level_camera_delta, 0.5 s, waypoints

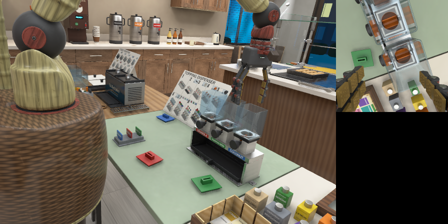R 309 248 830, 0 100 0, 96 0 27, 90. Base. Camera 1337, 3 36 93, 100 -8 0

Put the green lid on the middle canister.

R430524457499598500500 B500500500
